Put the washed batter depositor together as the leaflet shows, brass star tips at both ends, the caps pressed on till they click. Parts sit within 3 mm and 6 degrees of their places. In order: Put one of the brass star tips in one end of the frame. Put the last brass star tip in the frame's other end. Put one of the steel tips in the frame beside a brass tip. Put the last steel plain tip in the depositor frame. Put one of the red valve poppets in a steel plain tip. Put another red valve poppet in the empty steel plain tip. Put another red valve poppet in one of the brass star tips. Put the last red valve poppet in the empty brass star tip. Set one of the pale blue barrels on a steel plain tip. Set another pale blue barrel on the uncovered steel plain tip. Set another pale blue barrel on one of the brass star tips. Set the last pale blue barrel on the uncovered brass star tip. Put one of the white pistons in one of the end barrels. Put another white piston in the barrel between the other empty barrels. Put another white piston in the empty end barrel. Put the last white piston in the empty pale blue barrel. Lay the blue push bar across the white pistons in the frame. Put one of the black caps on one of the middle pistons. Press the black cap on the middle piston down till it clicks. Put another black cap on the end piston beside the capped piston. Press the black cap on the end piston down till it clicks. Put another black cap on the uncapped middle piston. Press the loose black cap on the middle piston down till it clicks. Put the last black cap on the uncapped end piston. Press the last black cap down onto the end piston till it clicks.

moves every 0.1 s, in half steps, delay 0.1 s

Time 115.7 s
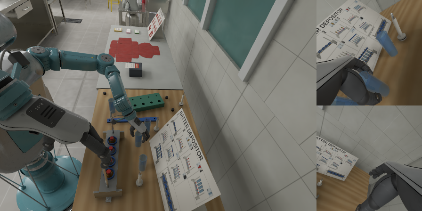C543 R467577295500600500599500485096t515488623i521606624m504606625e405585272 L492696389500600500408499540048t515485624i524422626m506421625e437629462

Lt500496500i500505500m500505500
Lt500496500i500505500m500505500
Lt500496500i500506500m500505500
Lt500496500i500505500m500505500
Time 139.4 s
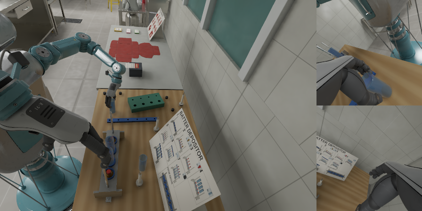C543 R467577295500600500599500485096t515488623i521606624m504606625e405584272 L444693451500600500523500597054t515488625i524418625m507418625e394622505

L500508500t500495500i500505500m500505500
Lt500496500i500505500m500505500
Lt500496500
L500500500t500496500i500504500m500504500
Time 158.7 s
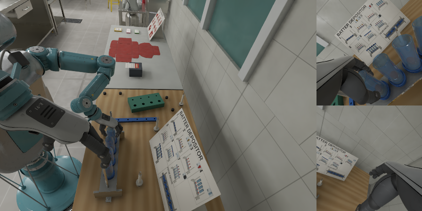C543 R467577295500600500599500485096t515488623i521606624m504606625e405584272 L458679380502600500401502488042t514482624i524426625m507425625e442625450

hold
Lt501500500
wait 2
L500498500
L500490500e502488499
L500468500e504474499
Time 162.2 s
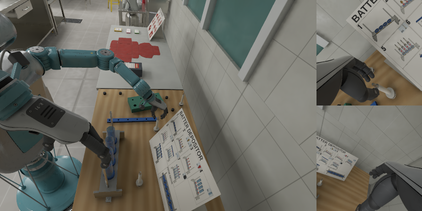C543 R467577295500600500599500485096t515488623i521606624m504606625e405585272 L518681418500600500401500488027t515474624i524432626m507432625e438622462

L500538500t500495500i500506500m500505500
L500522500m500505500
L500508500t500496500i500506500m500505500
Lt500496500i500506500m500505500
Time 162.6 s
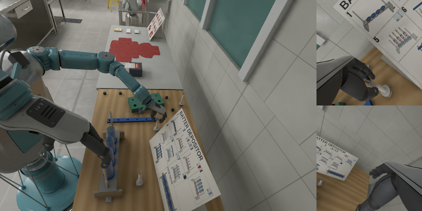C543 R467577295500600500599500485096t515488623i521606624m504606625e405585272 L518689418500600500401500488019t515471624i524437626m507436625e438626461

Lt500496500i500506500m500505500
Lt500496500i500506500m500506500
Lt500496500i500506500m500506500
Lt499500500m500501500
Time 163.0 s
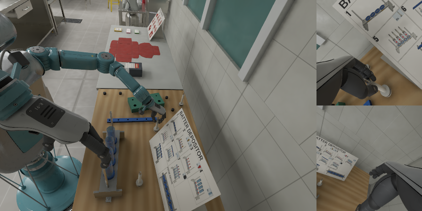C543 R467577295500600500599500485096t515488623i521606624m504606625e405585272 L518690418500600500401500488009t516467624i524444626m507441626e438626461

Lt500496499i499502499m499501499
L500500500t501491497i498502498m499503498
L500490500t501490497m499504498
L500476500t501493498m500503498
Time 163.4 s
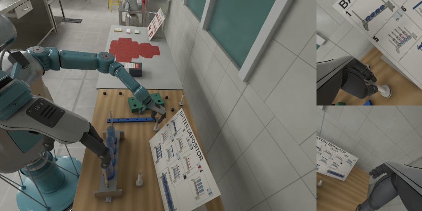C543 R467577295500600500599500485096t515488623i521606624m504606625e405585272 L518690418500600500401500488007t515466624i524446626m506443626e438626461

L500466500t501493498i500505499m500505498
L500466500
L502478499t500493498
hold
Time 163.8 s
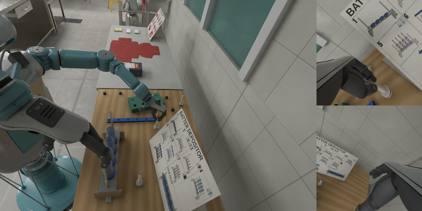C543 R467577295500600500599500485096t515488623i521606624m504606625e405585272 L518684418500600500401500488006t516465624i524446626m506443625e438623462

hold
hold
L496478499
L491454496
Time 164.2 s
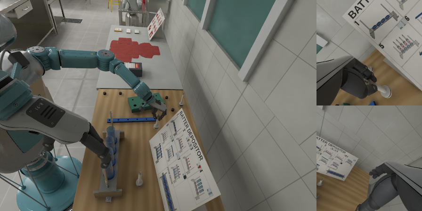C543 R467577295500600500599500485096t515488623i521606624m504606625e405585272 L518683418500600500401500488005t515465624i525447626m506443626e438623462

L476432490e493464521
L460422484e490458525
L444420476499500498500e489460528
L432426473t501491498e490466524
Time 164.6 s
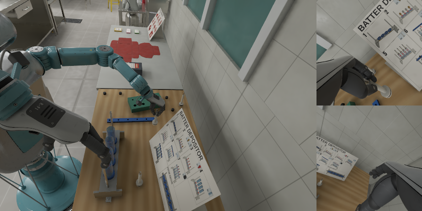C543 R467577295500600500599500485096t515488623i521606624m504606625e405584272 L513670416501600500401501488005t515465624i525447626m506443626e437617466

L424434467t501490497i498504498m500506497e490468517
L421440462
L419446456502500499500t501490497
L420454451
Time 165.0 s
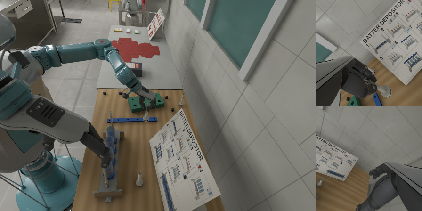C543 R467577295500600500599500485096t515488623i521606624m504606625e405584272 L498656409502600500401502488005t515465624i524447625m507443625e435610470

L420460443
L419466439
L418472435500500500500e516474460
L418478435
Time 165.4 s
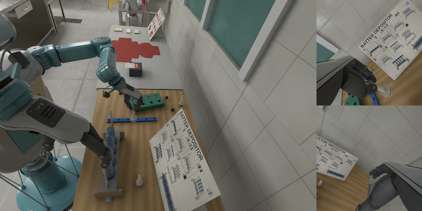C543 R467577295500600500599500485096t515488623i521606624m504606625e405584272 L482647398503600501401503488005t515465624i524446625m507443625e437606466

L420486437
L423490438e515472442
L433496452t501492498i499504499m499505498e508462446
L449500466502502499500t501493498i499503499e502460462
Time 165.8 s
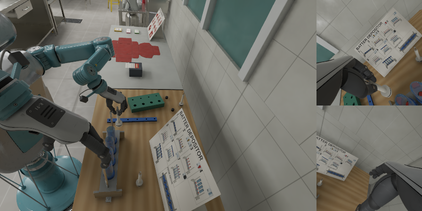C543 R467577295500600500599500485096t515488623i521606624m504606625e405584272 L465644385503600500401503488005t515465624i524446625m507443625e440601455

L472502483
hold
L500500500t500493498
hold
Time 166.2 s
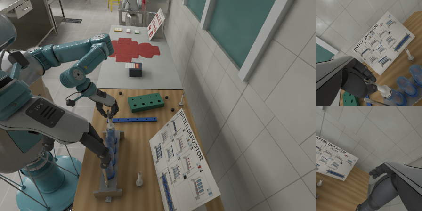C543 R467577295500600500599500485096t515488623i521606624m504606625e406585272 L458644380504600501401504489005t515465624i524446625m506443625e441596450

hold
L499506498501498502500
L499512498501498504500
L499516498
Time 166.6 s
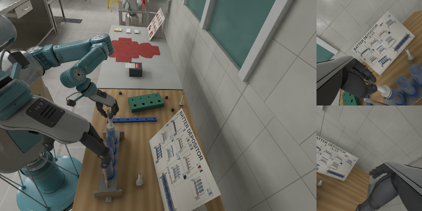C543 R467577295500600500599500485096t515488623i521606624m504606625e406585272 L458644380503600501401503489005t515465624i524446625m506443625e441596450

L500518500
L500518500
L500518500
hold
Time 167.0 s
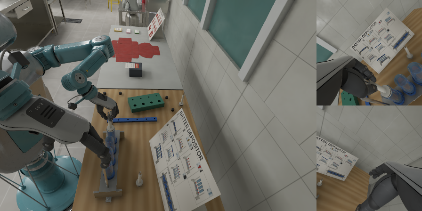C543 R467577295500600500599500485096t515488623i521606624m504606625e406585272 L458648380502600502401502488005t515465624i524446625m506443625e441598449

L500504500
hold
hold
L500514500
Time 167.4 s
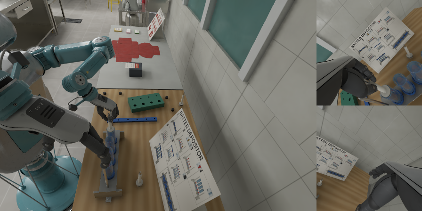C543 R467577295500600500599500485096t515488623i521606624m504606625e406585272 L458649380502600502401502488005t515465624i524446625m506443625e441599449

L500530500
L500542500
L500546500
L500546500e503520495
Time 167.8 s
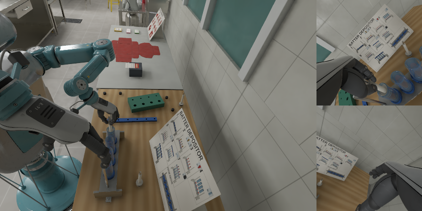C543 R467577295500600500599500485096t515488623i521606624m504606625e406585272 L458656380502600502401502488005t515465624i524446625m506443625e442602449

L500540500
L500530500
L500522500t500495498i500502499m500503498
Lt500498500i500501500m500501500
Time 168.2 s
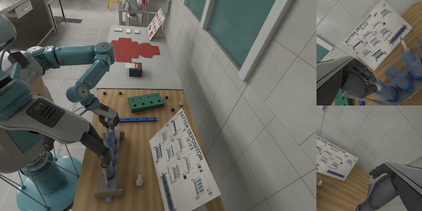C543 R467577295500600500599500485096t515488623i521606624m504606625e405584272 L458664380502600502401502488005t515465624i524446625m506443625e443606448

Lt500501500i500499500m500499500
Lt500501500i500499500m500499500
Lt500502500i500498500m500498500
Lt500502500i500497500m500497500
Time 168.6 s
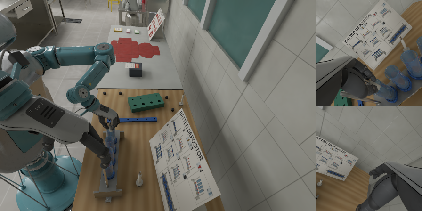C543 R467577295500600500599500485096t515488623i521606624m504606625e405585272 L458664380502600502401502488008t515466624i524445626m506441626e443607448

Lt500506500i499492500m500494500
Lt500507500i500489500m500493500
Lt500505500i500491500
hold
